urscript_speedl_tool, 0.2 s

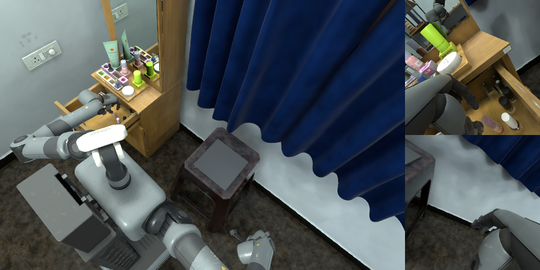R 365 1234 185, -1 100 0, 85 0 53, 96, tips 17 -13 122, 29 106 123, 6 107 125, -18 107 121. L -364 1259 874, 1 100 3, -59 2 -81, 10, tips 17 -28 124, 25 -65 125, 6 -44 75, -13 -41 67. Base. Camera 1365, 10 86 50, 99 -11 0

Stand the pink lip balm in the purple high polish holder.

speedl(in_tool([0.000, 0.000, 0.000, 0.00, 0.00, 0.00]), a=5) # right
rq_move(0) # right
set_thumb([0.000, 0.000, 0.000]) # right
set_index([0.000, 0.000, 0.000]) # right
set_middle([0.000, 0.000, 0.000]) # right
set_ring([0.000, 0.000, 0.000]) # right
speedl(in_tool([0.005, 0.000, 0.023, 0.00, 0.00, 0.00]), a=5) # left
rq_move(219) # left
set_thumb([0.000, 0.014, 0.000]) # left
set_index([0.002, -0.017, 0.000]) # left
set_middle([0.000, 0.000, 0.000]) # left
set_ring([0.000, 0.000, 0.000]) # left
set_base([0.000, 0.000, 0.00])
